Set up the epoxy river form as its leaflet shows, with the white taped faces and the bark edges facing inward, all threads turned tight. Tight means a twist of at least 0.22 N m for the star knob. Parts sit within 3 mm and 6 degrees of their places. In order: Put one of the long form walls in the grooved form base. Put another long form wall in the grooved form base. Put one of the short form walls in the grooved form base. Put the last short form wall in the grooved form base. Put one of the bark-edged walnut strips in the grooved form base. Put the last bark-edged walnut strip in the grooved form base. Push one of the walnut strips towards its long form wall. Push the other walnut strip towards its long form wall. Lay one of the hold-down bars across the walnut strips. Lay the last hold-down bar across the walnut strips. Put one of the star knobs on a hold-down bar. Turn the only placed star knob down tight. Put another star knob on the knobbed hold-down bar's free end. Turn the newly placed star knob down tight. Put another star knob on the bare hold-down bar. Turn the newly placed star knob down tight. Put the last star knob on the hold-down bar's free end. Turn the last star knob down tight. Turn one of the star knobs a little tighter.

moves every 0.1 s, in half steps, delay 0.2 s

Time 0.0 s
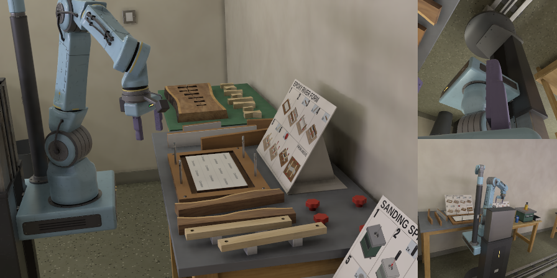C518 R454608575502600501450502413072e408535639

hold
B500500504
B500500514
B500500528
B500500541
B500500552
B500500561
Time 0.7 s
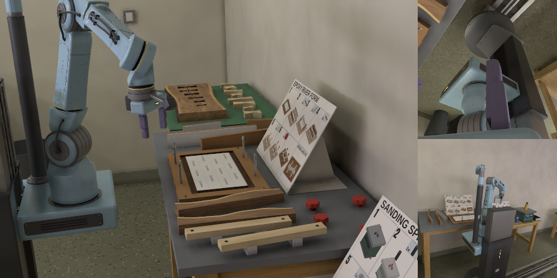C518 R460608581502600502457502410072e408535642

B500500568
B500499572
B500499573
B500500571
B500500567
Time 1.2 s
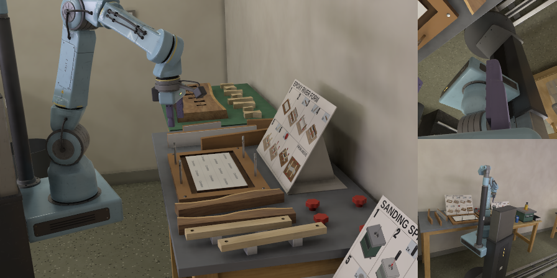C518 R474608606501600502481502402072e409535651

B500500560
B500500551
B500500539
B500500526
B500500513
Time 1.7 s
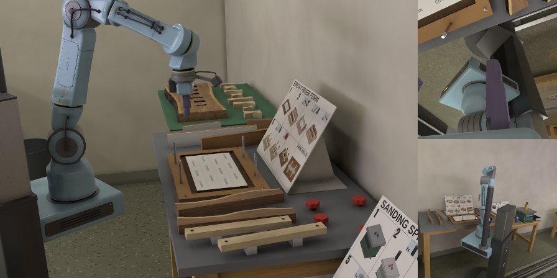C518 R481608629501600502503502400072e408535659

hold
hold
B500500500
hold
R502502499497496500500
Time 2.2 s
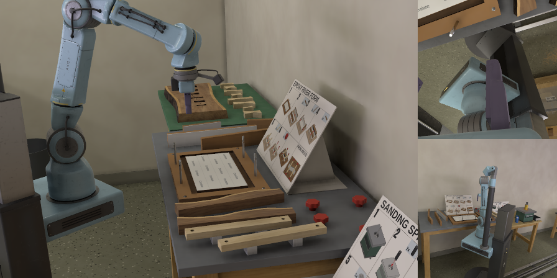C518 R481608631501600502505502400072e407535660

R505506497493490500500
R510510493488484501500
R513512491486476500500
R515512490481470501500
R518512487478464503500e517506520
R525514487473456504500e522508524
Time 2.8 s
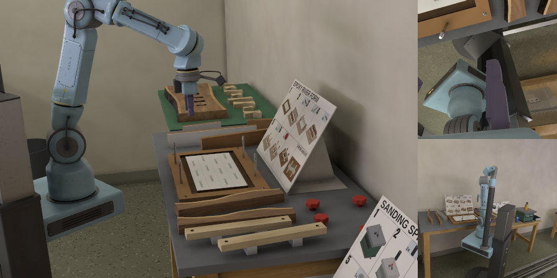C518 R483610630501600492520492402072e410535661

R531514488471450504500e520508525
R534512489467444506500e521508527
R540510494464438508500e522510531
R548506498461432510500e523512535
R552502505456426514500e522512541
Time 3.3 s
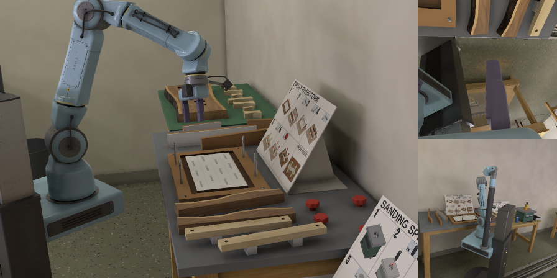C518 R491614626506594467562471427072e415538669

R559500515454422518500e519514545
R564498526451416520500e518516551
R566494539448412524500e515518556
R569492556445408526500e510520559
R571492573444406528500e507522561
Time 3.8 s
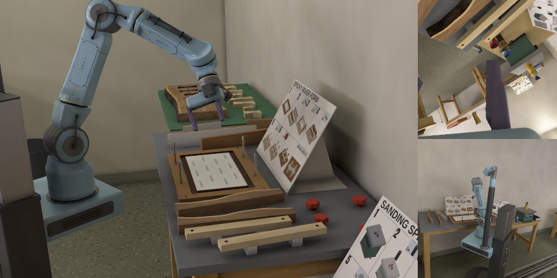C518 R507614630528577442595469505072e421542681

R567494588439404528500e502522565
R561496604434402532500e497524568
R552502620430402532500e492526572
R543506631430402532500e486528574
R527512640429404531500
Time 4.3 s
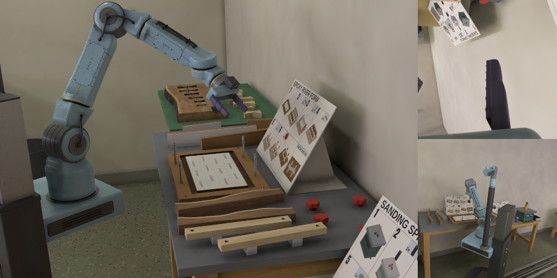C518 R525612654563556446552521583072e421548699

R513518647426402530500
R497526652424404531500
R482530645426408527500e461532566
R469534640428412523500e455538571
R456534636429414521500e451536566
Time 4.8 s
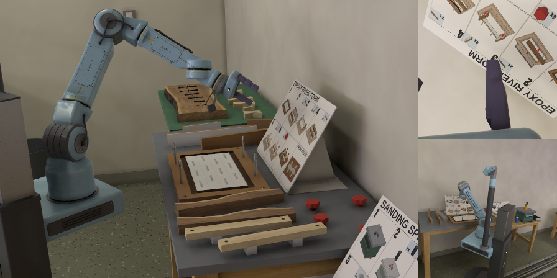C518 R528617692583552479464578552072e413555717

R447534623432418521500e449530556
R440534609437424518500e449528548
R436534597440428515500e446528541
R432532587443432513500e447526535
R434528576448438510500e446524531
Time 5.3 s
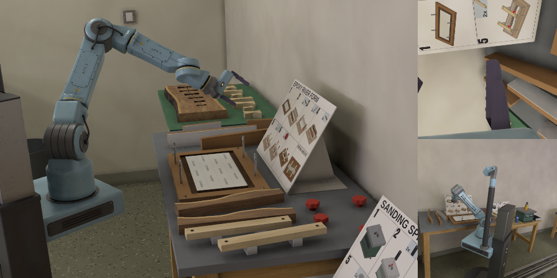C518 R514627726577563505444572458072e398564732

R434524566453442509500e448522527
R436522555457446508500e452520522
R440520547459452507500e454520518
R443518540463456506500e455518517
R449512531469462505500e460516513
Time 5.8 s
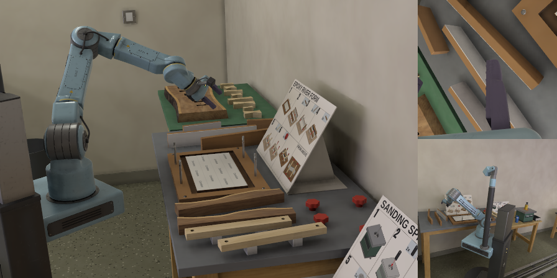C518 R496634744566574513479534408072e384570739

R456512524472466505500e465514510
R461510520475472503500e470514506
R470506516480478502500e475510506
R476506512485482503500e482508505
R483504507490488502500e488506504
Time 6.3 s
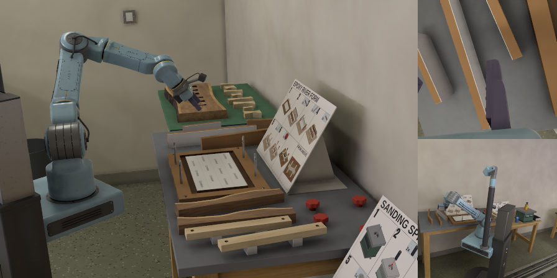C518 R483637752559580511510507401072e374574741

R490502502494494502500e493504500
Re497500500
hold
hold
hold
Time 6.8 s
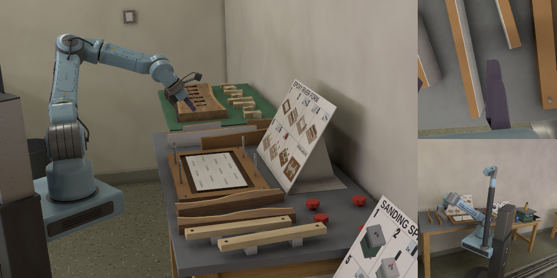C518 R480638753557582510518500402072e373575742

R509510509500500500460
R520524518500498500460
R535544532500498500460
R544556542500500500466
R549566549499500498500
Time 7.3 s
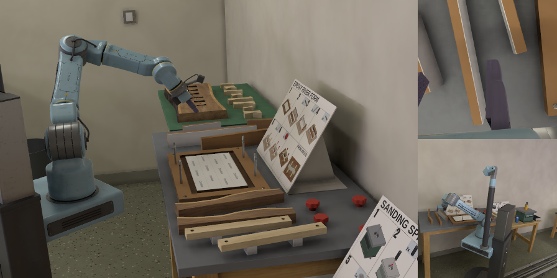C518 R484643757557582511519500402052e377579745

R547564545499498498500
R536558533
R527548520
R516542513e521532512
R513542508e517528510
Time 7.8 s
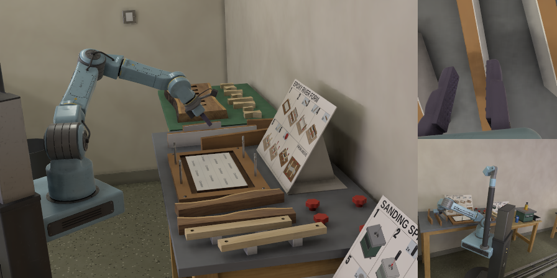C518 R495659767557582510519499402030e389592752

R511538505e516524508
R510530503e512520506
R504518502e507510503
Re503502500
hold
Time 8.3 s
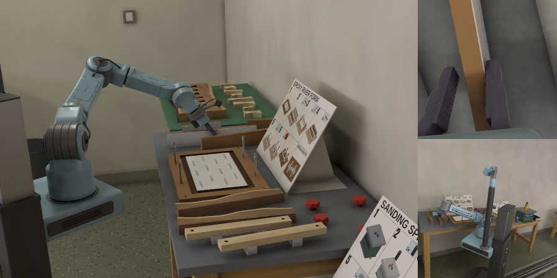C518 R498668769557582510519499402030e393598754

R500500500500500500470
hold
hold
hold
hold
hold
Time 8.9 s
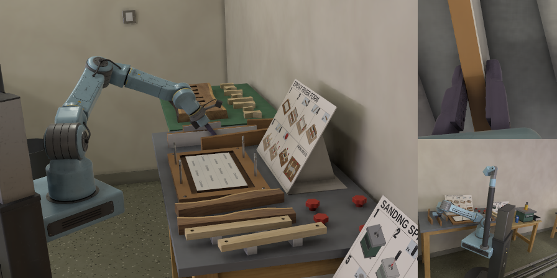C518 R498668768557582510519499402018e393598754

hold
hold
R500484500
R500462500
R500430500
R499408498
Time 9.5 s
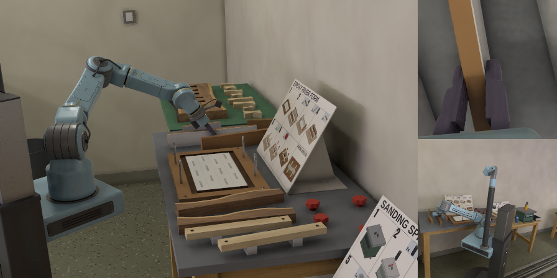C518 R498666768557582510519499402017e392596753

R498396490500494500500
R497400478500488500500e490436468
R491428455502478499500e493426459
R485458437502468499500e502414444
R483478427500462500500e514414436
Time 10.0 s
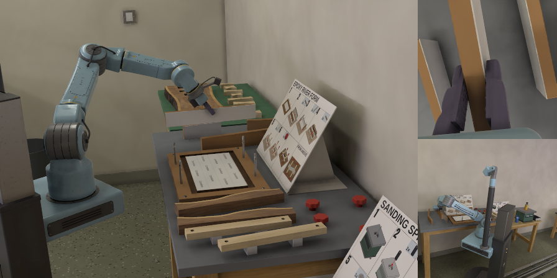C518 R497642765556582514526499404017e390579745

R481492425501462502500e521428439
R480500423501460502500e525444446
R481500418500458500500e531450444
R481498413500456500500e536450440
R478498413500456500500
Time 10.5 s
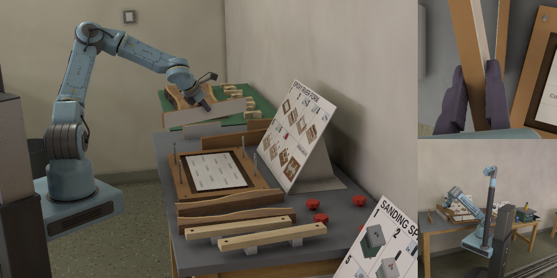C518 R492638745547582534559500419017e395560728

R479500415500456500500
R479500415500456500500
R478500413498456501500
R477500411498456501500
R479500412500458500500e551492457
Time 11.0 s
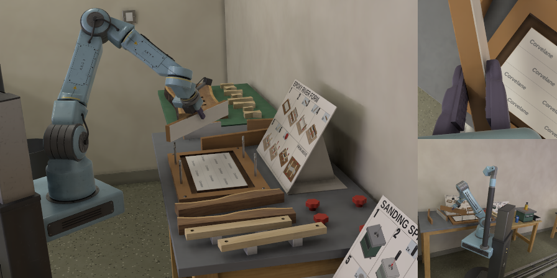C518 R486638721529581550587500451017e408550712

R479498412500458500500
R477500411498456501500
R477500408498456501500
R479510412498458501500
R482526422498462501500e565524481
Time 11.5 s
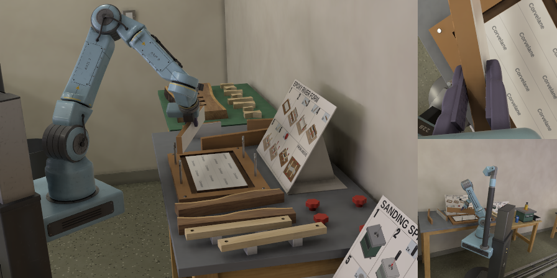C518 R480638697506581558600499490017e421549699

R486546442497472502500e568536499
R493562469497486502500e561542511
R496562488498494501500e551542513
R499550496
R500532497
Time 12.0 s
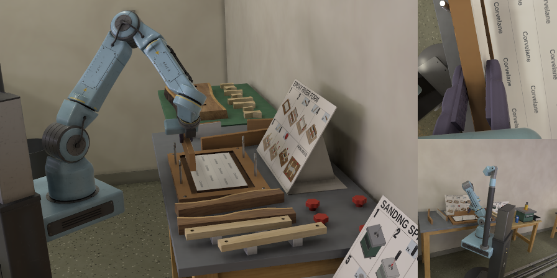C518 R477649682491582557599500516017e438558699

hold
hold
hold
hold
R500510497
